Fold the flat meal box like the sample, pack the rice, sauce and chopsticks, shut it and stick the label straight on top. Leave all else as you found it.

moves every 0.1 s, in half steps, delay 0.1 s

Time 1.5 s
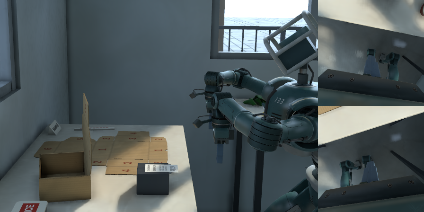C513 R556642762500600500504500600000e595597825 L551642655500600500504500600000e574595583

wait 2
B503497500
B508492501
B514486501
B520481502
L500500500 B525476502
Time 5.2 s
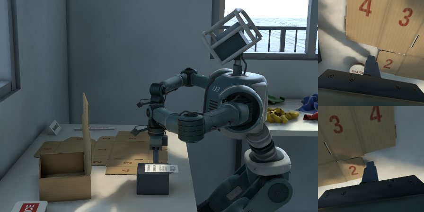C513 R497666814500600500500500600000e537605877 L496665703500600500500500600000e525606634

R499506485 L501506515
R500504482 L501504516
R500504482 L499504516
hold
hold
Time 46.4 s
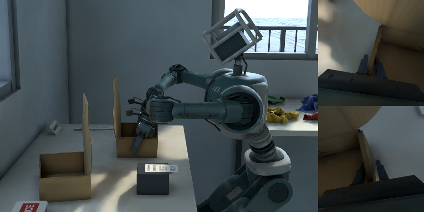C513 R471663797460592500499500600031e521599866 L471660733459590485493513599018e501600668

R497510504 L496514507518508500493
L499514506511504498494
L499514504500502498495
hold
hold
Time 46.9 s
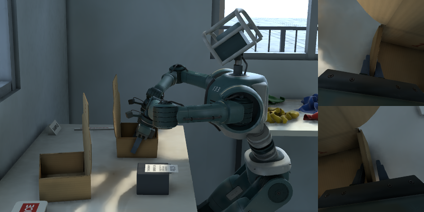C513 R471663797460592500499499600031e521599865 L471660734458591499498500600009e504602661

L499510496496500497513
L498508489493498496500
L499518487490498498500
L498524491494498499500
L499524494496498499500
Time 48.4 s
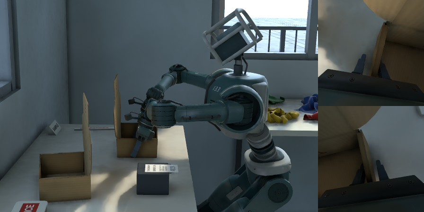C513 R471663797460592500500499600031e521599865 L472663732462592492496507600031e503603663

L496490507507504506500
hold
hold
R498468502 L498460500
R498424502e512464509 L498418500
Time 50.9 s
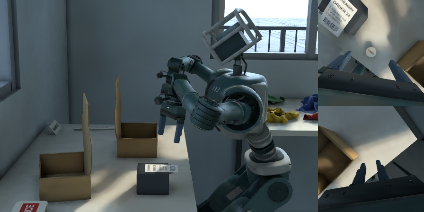C513 R509633811485598509550500586031e541587877 L507633694485598492451500587110e536593628

B499513491
B498517489
B497520486
B497523484
B497526482
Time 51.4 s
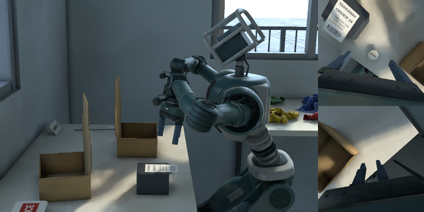C513 R512633806485598510554500584031e546587871 L506633689484598492455500589110e532593622

B496529480
B496531478
B496534476
B496535475
B496537474
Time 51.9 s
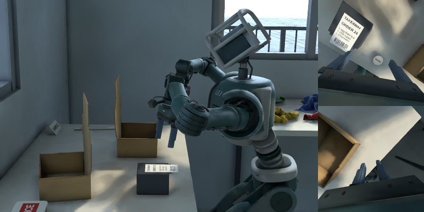C513 R518633795486598511561500580031e557587858 L503633679484598494462500592110e524593611

B496538473
B495539473
B495539472
B495539472
B496539472
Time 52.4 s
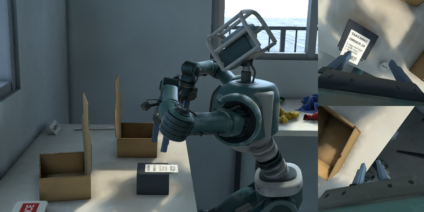C513 R525633781487598512568500573031e570587840 L498633667483598495472500596110e512593597

B496539473
B496538474
B495537474
B496534476
L500500500 B496532477
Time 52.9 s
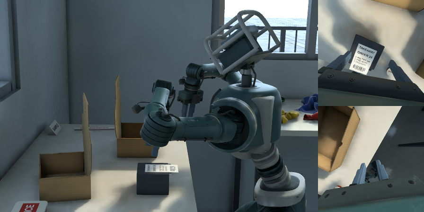C513 R530633766488598514575500566031e581587820 L491633656483598497481500598110e498593585

B496530479
B496528480
B497524483
B498521485
B498518487
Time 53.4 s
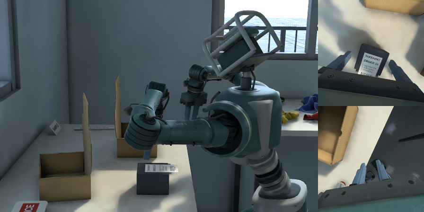C513 R532633756489598514580500560031e587587805 L486633648483598498488500599110e488593577

B498515489
B498511492
B499507495
B500504498
hold
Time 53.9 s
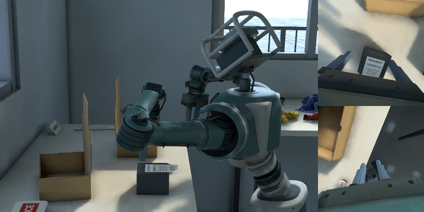C513 R533633751490598515582500558031e590587798 L483633645483598499492500600110e482593573

hold
hold
L497500454502482498500
L494498409503464496500
L494498389505458497500
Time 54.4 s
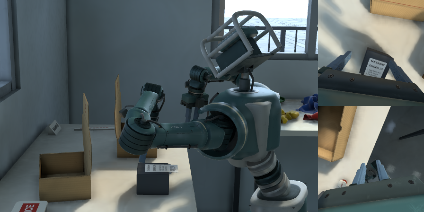C513 R533633751490598514582500558031e590587797 L483633639484599498483499598110e484594569

L494498392505458497500
L492498392503456496500
L489498394503456496500
L483498394503456496500
L475500395503456496500e581530472
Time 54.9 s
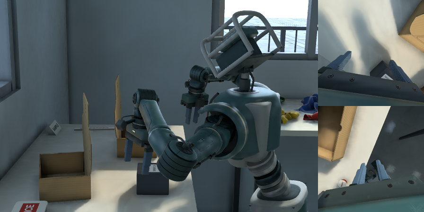C513 R533633751490598515582500558031e590587797 L480632609488599497446496584110e511604548

L462500398503458496500
L448502404503458496500
L433504417503458496500
L417504430502456498500
L403506445502456498500
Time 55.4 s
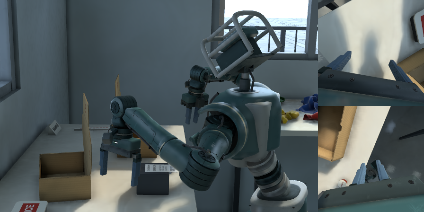C513 R533633751490598515582500558031e590587797 L467633584494600497417496556110e525608543

L396508458502458498500
L392510471503458496500
L390510481503456496500
L389512493502456498500
L389516506502458498500
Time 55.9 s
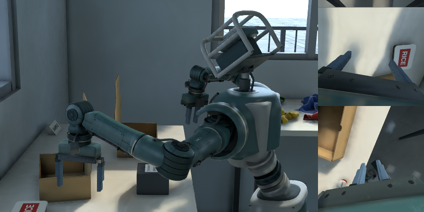C513 R533633751490598515582500558031e590587797 L440635575499600498402499519110e510604548

L387518522502462498500
L390520537502468500500
L396522548502480502500
L404522552e423486586
L419518547
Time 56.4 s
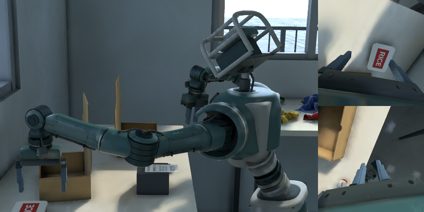C513 R533633751490598515582500558031e590587797 L413641582501600501400501491110e487601565

L439510536
L466506524
hold
hold
hold
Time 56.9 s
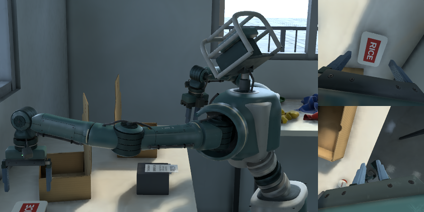C513 R533633751490598515582500558031e590588797 L403643588500600500400500491110e477599579

hold
hold
L500500502
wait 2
L500530502
L499560504
L500574502
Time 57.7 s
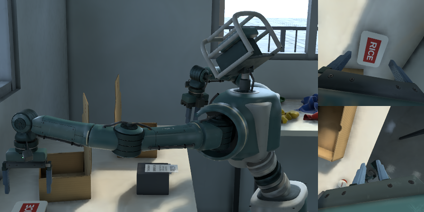C513 R533633751490598515582500558031e590588797 L403647588500600500400500491110e477600579

L500568502500502500500
L500560500
L498550502
L500538502
L500526500
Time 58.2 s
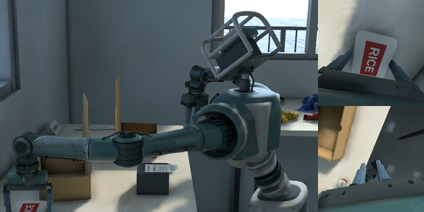C513 R533633751490598515582500558031e590588797 L403663588500600500400500492110e477607578

L500512498
L500504500
hold
L500500500500500500484
hold
hold
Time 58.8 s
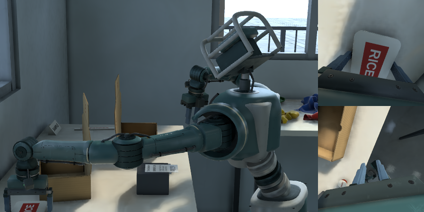C513 R533633751490598515582500558031e590588797 L403666588500600500400500492107e477608578

hold
hold
L500500500500500500496
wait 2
L500456498
L503414495
L513394486
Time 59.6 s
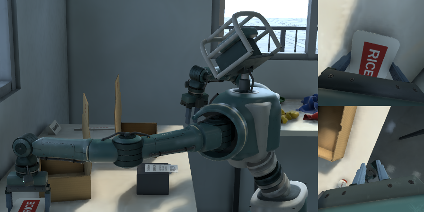C513 R533633751490598515582500558031e590588797 L403660588500600500400500492098e477607578

L526402473
L544422456
L560442445498504500500
L578460451498510500500
L591470466496516499500
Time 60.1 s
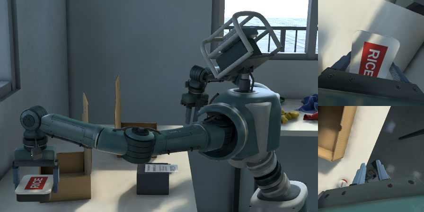C513 R533633751490598515582500558031e590588797 L414639578499600499400499494098e485600568

L600478482496518499500
L601482496496518499500
L603486505496518499500
L605490514498520502500
L606492520498520502500
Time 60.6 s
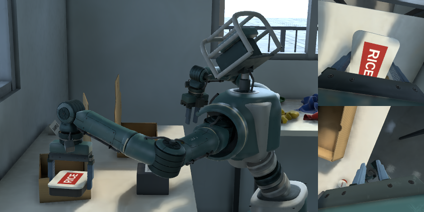C513 R533633751490598515582500558031e590588797 L440634575498600495401499511098e504603551

L603492523496520499500
L599492533496518499500
L595494544496518499500
L586496559496518499500
L577496571498520500500e504506501
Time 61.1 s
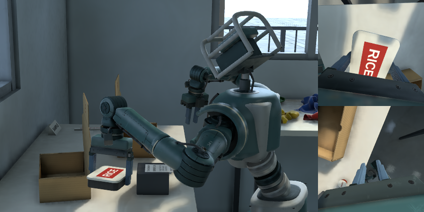C513 R533633751490598515582500558031e590588797 L466632583495600492404498528098e521606543

L562498584498520500500
L548498594496518499500
L532500601496518499500
L524500603498520500500
L517500606498520500500e403468555
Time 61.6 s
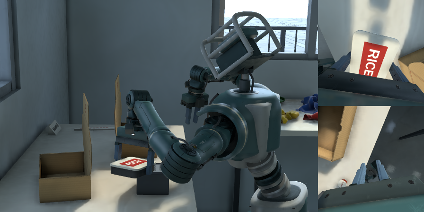C513 R533633751490598515582500558031e590588797 L480632606493599489410498544098e513605546

L511502606496520499500e397464564
L506502608496518499500e398462579
L506502608498518500500
L506500608498520502500
L506500599498518502500e431462598
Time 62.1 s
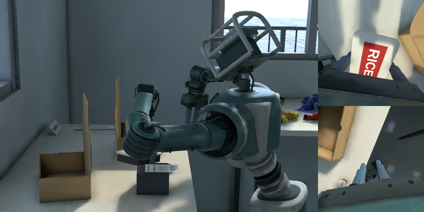C513 R533633751490598515582500558031e590587797 L482633634490599487419500559098e487596565

L503500564498510500500e463468562
L501498523500504500500
L500500502
hold
hold
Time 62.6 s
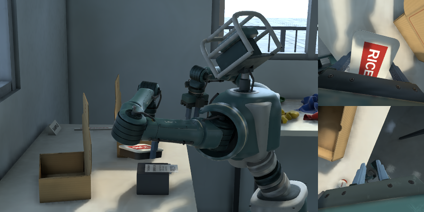C513 R533633751490598515582500558031e590587797 L483633645489598487424500564098e478590579

B500498501
B501495503
B501492506
B501488508
B502484511
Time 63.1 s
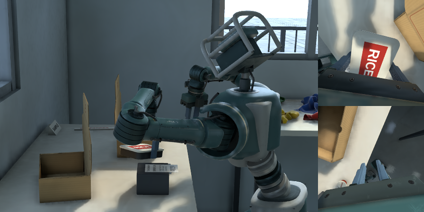C513 R533633753490598515581500559031e589587799 L484633646489598486423500563098e479590580

B502481513
B503478515
B503475516
B504472519
B504470521
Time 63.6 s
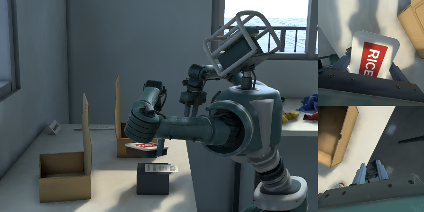C513 R532633762489598514577500563031e585587813 L489633653490598486419500559098e489590587

B504468522
B504466523
B505464524
B505463526
B505462526
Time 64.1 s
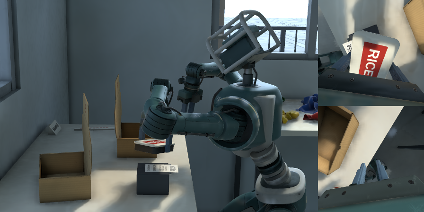C513 R529633774488598513572500569031e579587826 L495633662491598485415500552098e499590595

B505461526
B505460527
B505461527
B505461527
L500498500 B505461527
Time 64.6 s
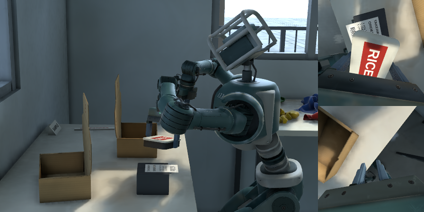C513 R524633789487598512565500576031e569587846 L502633674493598484410500543098e512590607

B505462526
B505463525
B505465524
B505466523
B504469521
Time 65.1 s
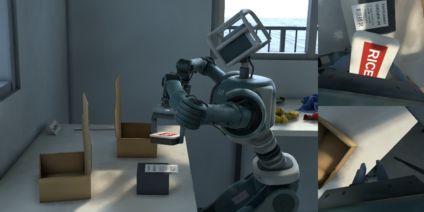C513 R518633802486598510557500582031e557587863 L507633686494598484406500535098e523590621

B503471520
B503474518
B503476516
B503479514
B502482512
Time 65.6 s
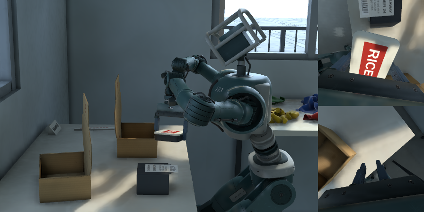C513 R513633812485598509552500586031e547587876 L509633695495598483404500528098e531590631

B502486509
B501490507
B501493505
hold
hold
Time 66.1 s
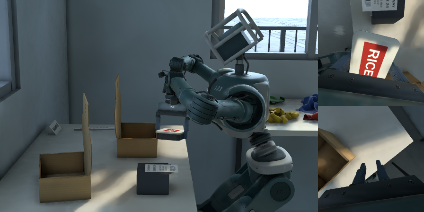C513 R511633815485598509549500587031e542587881 L511633698496598483403500525098e534590636

hold
hold
hold
R503504458499482506540 L480502537502496500500
R504510413498464512540 L459506571506492499500
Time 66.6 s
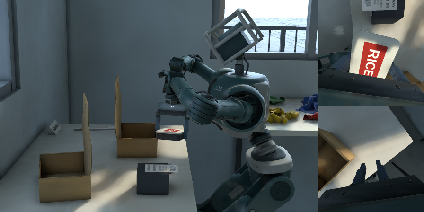C513 R511633815484598509548500588031e542587881 L510633699496598483403500525098e534590637

R505512395498456512540 L447510587506490499500
R505512395496456511535e430472434 L449508588508488500500
R508510393495454513500e433472427 L451508590508488500500
R505510395495456513500e435480421 L449508588508490500500
R506512393495456513500e438486416 L447508587508490500500
